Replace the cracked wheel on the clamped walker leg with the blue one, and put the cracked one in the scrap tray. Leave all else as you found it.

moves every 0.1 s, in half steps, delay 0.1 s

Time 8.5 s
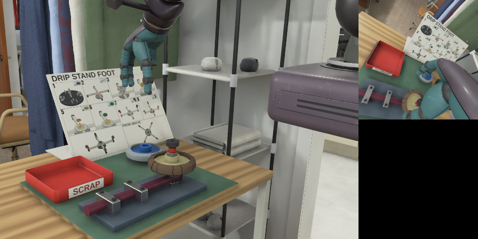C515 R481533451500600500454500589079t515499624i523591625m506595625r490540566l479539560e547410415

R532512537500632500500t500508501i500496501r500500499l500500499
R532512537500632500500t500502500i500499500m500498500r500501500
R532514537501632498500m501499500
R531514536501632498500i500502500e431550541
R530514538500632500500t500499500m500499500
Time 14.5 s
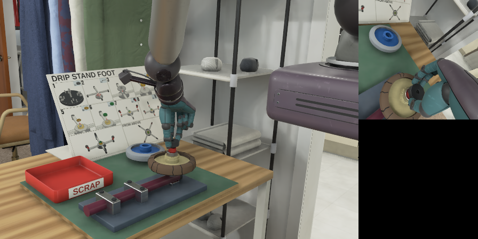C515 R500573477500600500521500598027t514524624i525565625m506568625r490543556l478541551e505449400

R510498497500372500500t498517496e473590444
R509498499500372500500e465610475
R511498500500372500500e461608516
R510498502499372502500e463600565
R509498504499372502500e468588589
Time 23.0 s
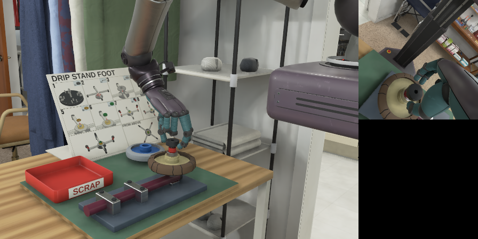C515 R501573476500600500572500430044t515517624i523577625m506577626r490540566l478539560e499465426

hold
hold
hold
hold
hold
R504498502
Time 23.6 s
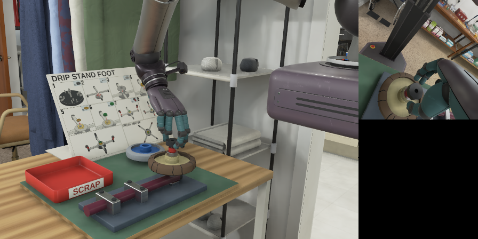C515 R500573476500600499557499418044t515517624i523577625m506577626r490540566l478539560e501465433

R507498503
hold
hold
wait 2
R501498498503498499500t500505500i500495500m500494500
R499498497
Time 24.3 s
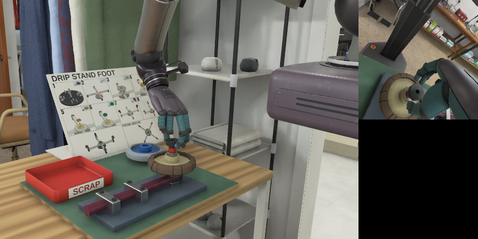C515 R501573477500600499558500418044t515517624i523577625m506577626r490540566l478539560e501465433

R499498497503496499500i500495500m500494500
R501500498500494500500t500504500i500495500m500494500
R501500498500492500500i500495500m500494500
R503500499500488500500t499500500i500495500m500499499
R503500499500478500500t500503500i500499500m500498499
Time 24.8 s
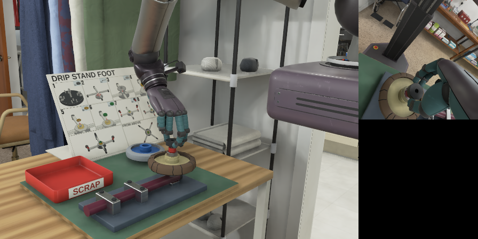C515 R500573476501600500561500420031t515522624i524569625m506568626r490540566l478539560e500465432

R502500501499464502500t500510498i500497499m500495498r500500498l500501498e492506471
R502498501499432502500t501515496i499494498m500492497r500500497l501500497
R503498499502400501500t500511497i499495498m500494498l501501497
R504498500502378501500t500510498i499495499r500500497l501501497
R502498501500370500500t500511498i499495499r500500497
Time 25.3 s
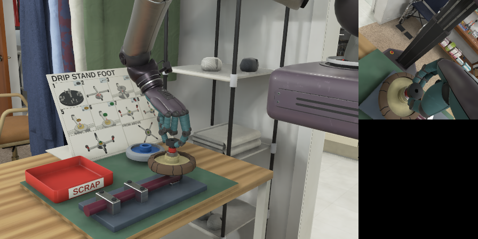C515 R500573476499600500587501450029t516524624i524568625m506567625r490540564l479539557e499465423

R502496501501368498500t499512497i499494499m500493498r500500497l500500498
R502498501501368498500t499514497i499493499r500500497l500500498
R502496501502368501500t500515496i499492498l500500498
R502498501502368501500m500492497r500501497l500501498
R503498499502368501500l500501498
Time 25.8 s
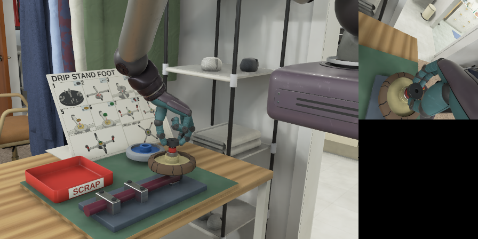C515 R500573476500600500588501548028t516524624i523568625m506567625r490540559l479540554e500459402

R503498499500370500500
R503496499500370500500i499493498m500493498r499501498l500501499
R502496501500370500500
R502496501501368503500
R503498499501368503500e491506555
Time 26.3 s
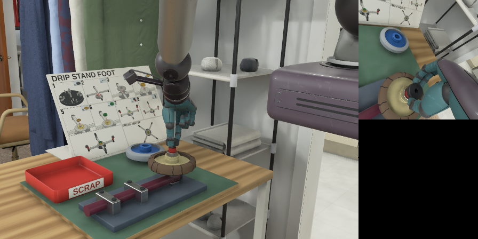C515 R500573476501600499504501600028t516524624i523568625m506567625r490542556l478542551e505451396

R503498499499370502500e485520569
R503498499499370502500
R503498499497370501500e482536596
R503498499497370501500t499515497r500501499
R503498499497370501500e489546591
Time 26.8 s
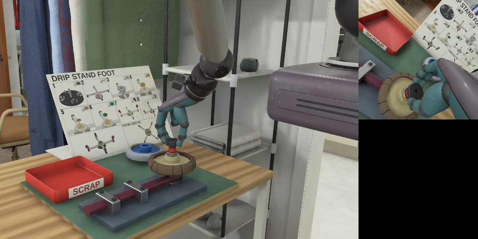C515 R500573476501600500416501555028t516524624i523568625m506567625r490542556l478542551e502454412

R503498499497368501500
R505498498497368501500t499514497i500494499m500494498e491556563
R504498500497368501500t499516496m500493498
R504498500497370501500
R504498500497370501500t500516496e493550523
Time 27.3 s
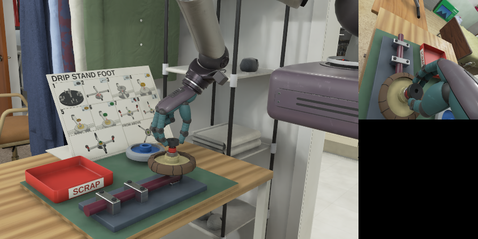C515 R500573476501600501410501456028t515524624i524567625m506567625r490543556l478542551e500465428

R504498500498370499500
R504498500498370499500t500513497i499495499m500494498
R504498500500370500500
R504498500500370500500t500514496i499494498m500493497e485542462
R503498499500370500500
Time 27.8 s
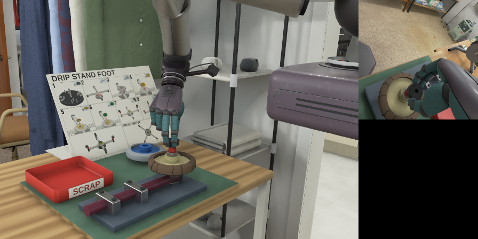C515 R500573476500600500491500400029t515524624i524568625m506567625r490543556l478542551e498475429

R503498499500370500500
R502496501500370500500t501516496m500493498
R502498501500368500500
R502498501501368498500e498516389
R503496499500368500500
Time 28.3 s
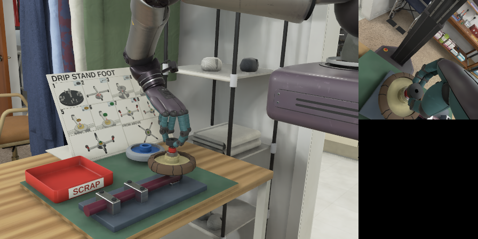C515 R500573476499600500580501440028t515524624i524568625m506567625r490543556l478542551e495481414

R503496499502370501500
R503496499502370501500
R502498501502370501500
R502498501502368501500
R502498501502368501500t499514496i498492498
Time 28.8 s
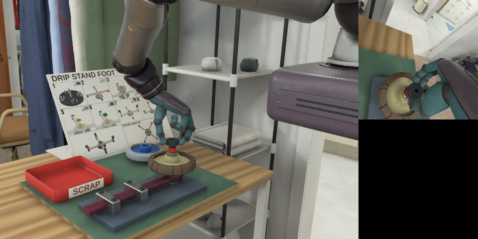C515 R500572476499600499593501538028t516525624i524568625m506567625r490543556l478542551e498480388

R503496499502370501500
R504498500502374501500
R506498500501380503500
R504496500501414503500
R503496499501454503500
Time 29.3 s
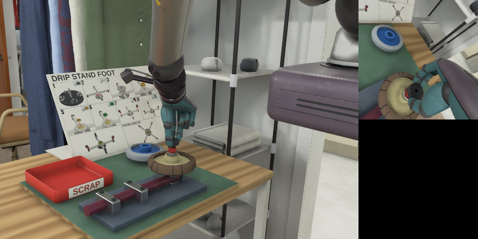C515 R500573476501600499518501598028t516524624i523568625m506567625r490543556l478542551e504458387

hold
R503496497t500514497i500494499m500494498
Rt499510498i500496499m500496499
Rt500509498
R503498499499510502500t500504499i499498499m500498499
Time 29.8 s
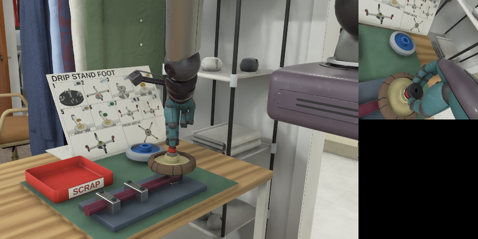C515 R500572476500600500497500600029t515524624i524568625m506568626r490543556l478542551e505450397

R504498500500522500500t500499500i499500500m500500499
R504498500500554500500t500497500i499502500m500502500
R504498500500586500500t500495500i500504500m500504500e485632384
R499498497501610503500t500494500i500507500m500508500r500500503l501498502
R500496500502624501500t500496500i500505500r500499503l500499503
